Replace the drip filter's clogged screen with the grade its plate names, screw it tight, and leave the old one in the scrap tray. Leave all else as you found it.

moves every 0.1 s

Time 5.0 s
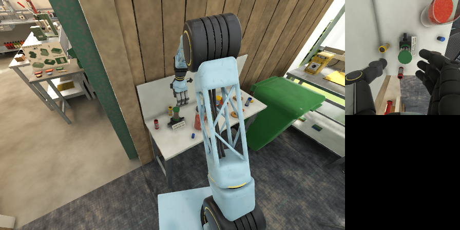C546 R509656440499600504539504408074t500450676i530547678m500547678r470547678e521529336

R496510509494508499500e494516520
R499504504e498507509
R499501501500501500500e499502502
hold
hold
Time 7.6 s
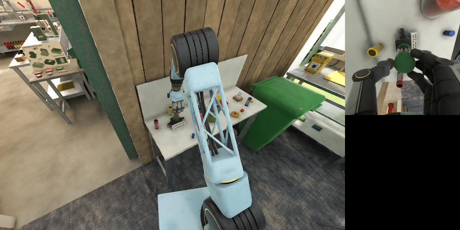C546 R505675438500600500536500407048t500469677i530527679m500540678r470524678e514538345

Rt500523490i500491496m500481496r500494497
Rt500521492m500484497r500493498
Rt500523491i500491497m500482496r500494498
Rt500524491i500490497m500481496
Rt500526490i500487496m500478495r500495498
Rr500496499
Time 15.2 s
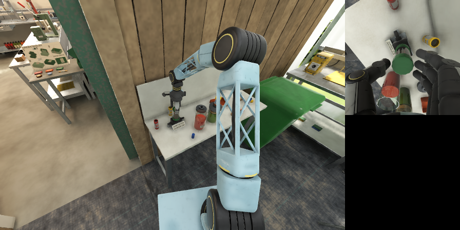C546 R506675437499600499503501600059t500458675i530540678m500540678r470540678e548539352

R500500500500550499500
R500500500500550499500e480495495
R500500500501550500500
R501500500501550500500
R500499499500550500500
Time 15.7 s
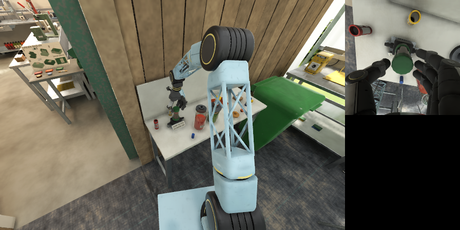C546 R505675437500600500581500558059t500458675i530540678m500540678r470540678e537537349

R499499500500549500500
R500500501500549500500e481499496
R500500500500550500500
R500500500500550499500
R500500500500550499500
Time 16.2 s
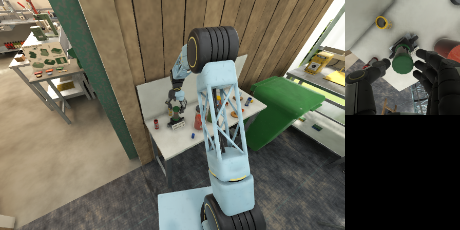C546 R505675437500600500596500471059t500458675i530540678m500540678r470540678e526536347

R499500500500549500500
R499500501500549500500e482501496
R499499501500546500500t500501501i500497500m500498500r500498500
R498500502500539499500t500505501i500494500m500494500r500494500
R498500502500529499500t500508501i500491500m500491500r500491500
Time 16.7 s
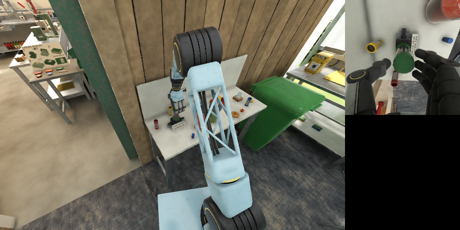C546 R505675437500600500545500410055t500460676i530536678m500539678r470536678e516537345

R499500502500516500500t500511500i500489500m500500499r500489500
Rt500512500i500489500m500500499r500489500
Rt500512500i500493500r500489500
R500500500500497500500t500500499i500499500m500499500r500495500
R500500499500487500500t500502499i500497499m500499500r500500499
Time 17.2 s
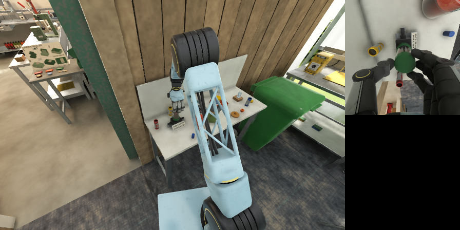C546 R505675438500600500539500408049t500469677i530528679m500541678r470523678e514538345

R500500498500474500500t500508497i500494498m500496499r500499499
R499500498500462500500t500515496i500491498m500493499r500496499
R499500498500454500500t500518494i500490497m500491498r500494498e521497503
R500500498500451500500i500490497
R501500498500450500500m500491499
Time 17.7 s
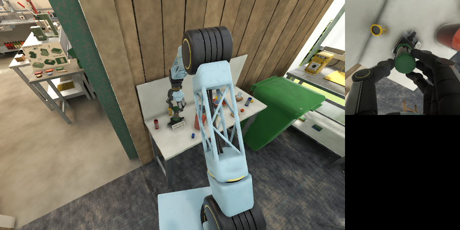C546 R504675437500600500592500460046t500471676i530527678m500541678r470520676e522537346

R501499498500450500500
R501499498500450500500t500516495
R502500498500450500500
R502500499500450501500e525501505
R502500500499451501500
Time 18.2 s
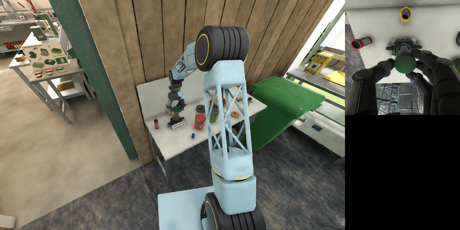C546 R505674435500600500587500549047t500471676i530527678m500541678r470520676e533536348

R502500500499452500500
R502500500500452500500
R502500501500452501500e525503506
R502500501500452501500
R502500502500452500500
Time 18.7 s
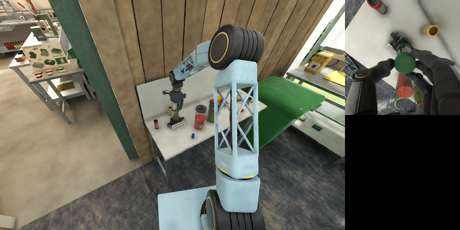C546 R506675435500600500517500598046t500471676i530527678m500541678r470520676e544537350

R501500502500452500500
R501500502499452500500
R500500503499452500500e524510508
R500500503500452500500
R500500502500452500500
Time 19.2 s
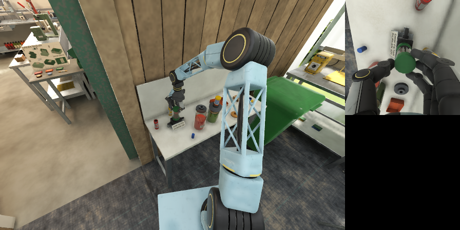C546 R507674436500600500435500576047t500471676i530527678m500541678r470520676e555541353

R499500502500452500500
R498500502499452500500
R498500502499451500500e522514509
R498501502499451500500
R497501501500452500500
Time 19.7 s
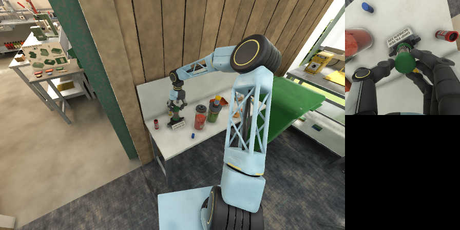C546 R507674437500600500400500497047t500471676i530527678m500541678r470520676e566547357

R497500501500452500500
R497501500500453500500e519516508
R497501500499454500500
R497501500499454500500
R497501499500453500500
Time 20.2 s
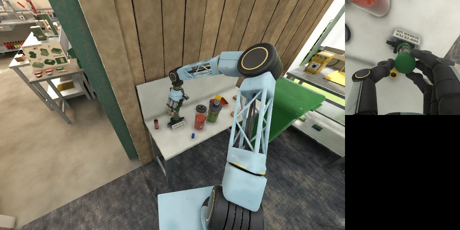C546 R506674438500600500437500423047t500471676i530527678m500541678r470520676e576554360

R497501498500453500500e516516507
R497501498500454500500
R497501498500454500500m500490498r500499500
R497501497500454500500e515518507
R498501497500454500500
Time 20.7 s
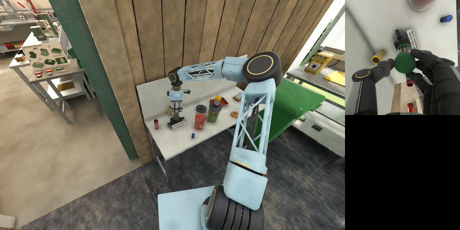C546 R505674438500600500516500401046t500471676i530527678m500540678r470520676e584563364

R498501497500455500500t500512497i500492498m500493499
R499501497500461500500t500504499i500497500m500497500r500499500
R499501498500469500500t500499500i500501500m500501500r500501500e509514504
R500501498499482500500
Ri500501500m500501500r500502500
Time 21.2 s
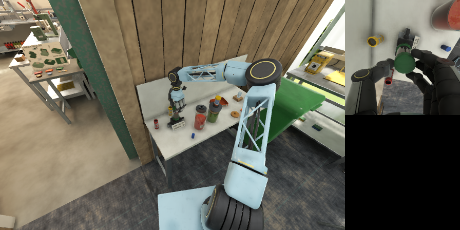C546 R505673437500600500565500424050t500468676i530528678m500542678r470520676e589570366

R500501500500500500500t500500499i500501500m500501500r500502500
Rt500498500i500503500m500503500r500504500
Rt500492500i500510500m500506500r500512501
Rt500487500i500511500m500509500r500520501
R500500499500504500500t500490500m500506500r500515501
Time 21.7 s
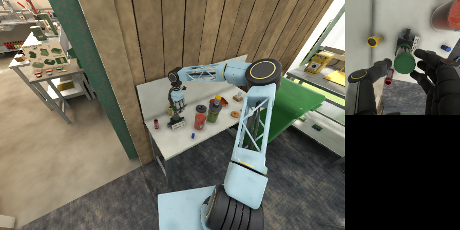C546 R505674437500600500564500424065t500460676i530538679m500549678r470535677e589570366

R501500498500515500500t500495500m500503500
R502500498500527500500t500499500m500499500
R502499499500537500500m500498500
R501499499500542500500m500497500e490485495
R501499500500544500500m500497500
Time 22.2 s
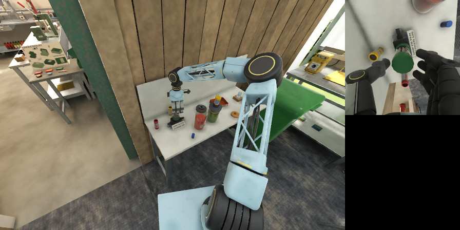C546 R505674437500600500511500401067t500457676i530540679m500548678r470540678e585564364

R502500500500546500500m500497500
R500499500500546500500m500497500
R499500499500546500500m500497500e484485495
R500500500500546500500m500497500
R501500500500546500500m500497500
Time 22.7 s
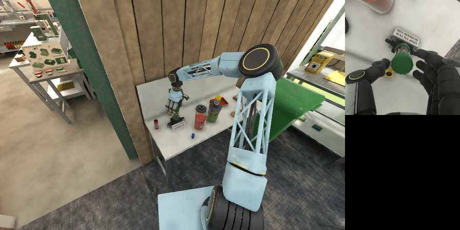C546 R505674437500600500433500426063t500457676i530540679m500544678r470540678e577555361

R500499500500546500500m500497500
R500499500500546500500m500497500e483487494
R501499500500547500500m500497500
R501500500500548500500
R499499500500548500500
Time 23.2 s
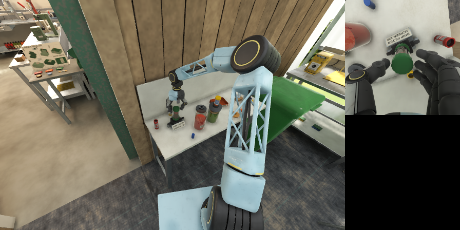C546 R506674437500600500400500504060t500457676i530540679m500540678r470540678e567547357

R500500500500548500500e481490495
R500499500500548500500
R500500500500548500500
R500499500500547500500
R500500500500547500500
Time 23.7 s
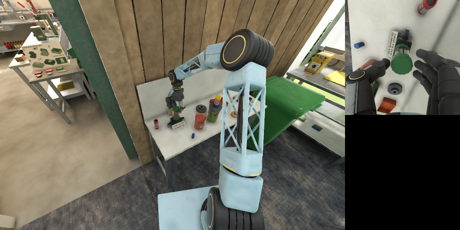C546 R506674437500600500439500579059t500457676i530540679m500540678r470540678e556542354

R501500500500548500500e482493495
R500499500500548500500
R500499500500548500500
R500500500500548500500
R500500500500548500500
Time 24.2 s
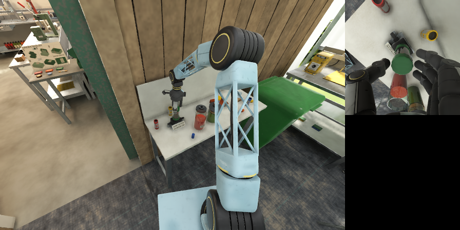C546 R506674437499600500524501597059t500457676i530540679m500540678r470540678e546538351

R500500499500549499500e481495495
R500499499500550499500
R500500500500550500500
R500500500501550500500
R500499500501550500500
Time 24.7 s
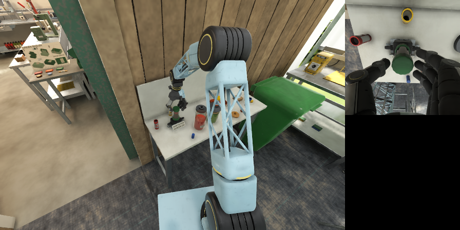C546 R506674437500600500592500540059t500457676i530540679m500540678r470540678e535537348

R500499500500549500500
R500500500500549500500e482500496
R500501500500550499500
R500500500500550499500
R499499500500549500500
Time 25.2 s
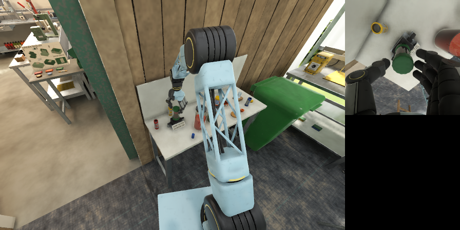C546 R506674437500600500588500452059t500457676i530540679m500540678r470540678e524536346

R499500501500549500500
R499500501500546500500t500503500i500497500m500497500r500498501
R498500502500538500500t500506500i500493500m500494500r500495501e485503498
R499499503500528500500t500509500i500490500m500491500r500491500
R500499502500515499500t500511500i500489500m500499500r500489500
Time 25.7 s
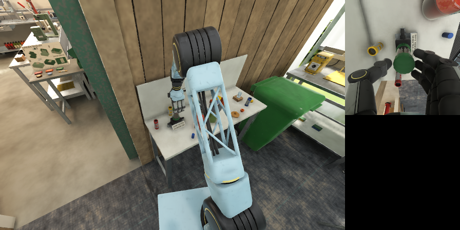C546 R505674438500600500537500407052t500463676i530532679m500539679r470533678e515537344

R498500501t500512500i500489500r500489500
Rt500512500i500494500m500499499r500489500
R500500500500496500500t500499500i500494500r500494500
R499500499500485500500t500502499i500497499r500499499
R499500498500473500500t500509497i500494498m500494499r500499499
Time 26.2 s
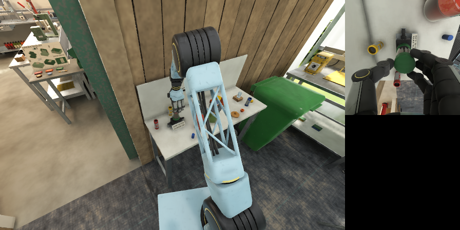C546 R505674438500600500548500412049t500469676i530526679m500541679r470523678e515537344

R499500498500461501500t500516495i500493497m500492498r500495498
R499499498500453500500t500518494i500491497m500490498r500493498e523497504
R499499498500450500500r500494498
R500499498500450500500r500496499
R501498497500450500500m500489498
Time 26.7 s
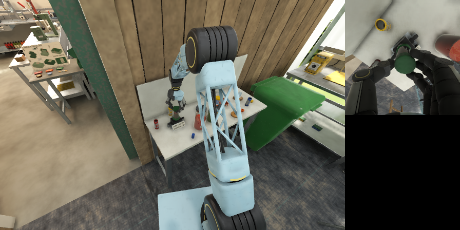C546 R504674437500600500598500479046t500471676i530525678m500541678r470521677e525536346

R501498498499451500500
R501498498499451500500
R502498498500452501500
R502498499500452501500
R502498499500452500500e524501505
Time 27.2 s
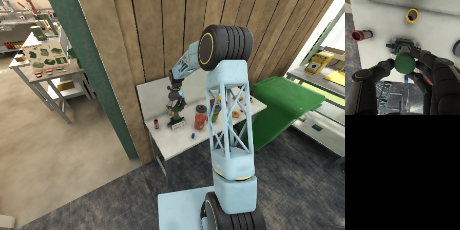C546 R505674435500600500577500563046t500471676i530525678m500541678r470521677e535536348

R502498500500452500500
R503498500500452500500
R503498501500452500500
R502498502500452500500
R502498502499452500500
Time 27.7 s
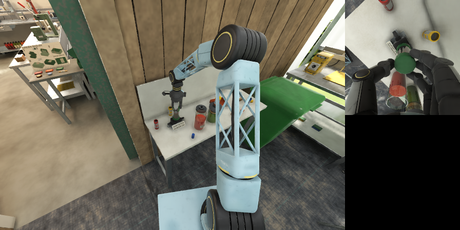C546 R506674435500600500500500600046t500471676i530525678m500541678r470521677e546537350

R502498502499452500500
R501498503500452501500e525508506
R501498503500452501500
R501498503500452500500
R500498503500452500500
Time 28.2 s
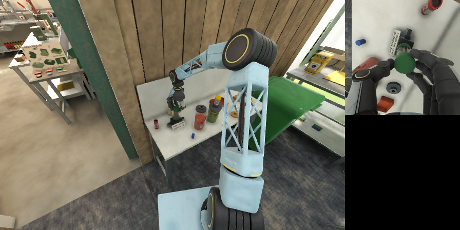C546 R507673436500600500423500564046t500470676i530525678m500540678r470521677e558541353

R499498503500452500500e522512508
R499498503500451500500
R498498503500451500500
R498499503500452500500
R497498502500453500500
